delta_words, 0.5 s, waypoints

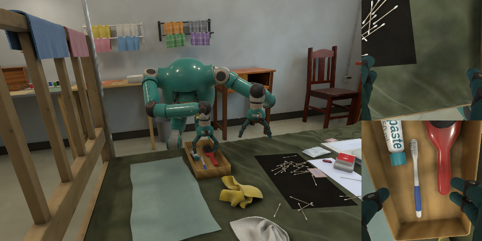R 100 512 985, 0 100 -1, 100 0 9, 87, tips 0 -56 146, 12 48 147, -12 48 147. L 363 442 991, 0 100 0, -99 0 12, 126, tips 0 75 145, 12 -74 147, -12 -74 147. Base. Camera 597, -2 32 95, 100 6 0

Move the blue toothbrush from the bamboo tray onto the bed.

R left 10 down 9 near 24 ccw 1 close 38t500517493i500476484m500476484 L right 0
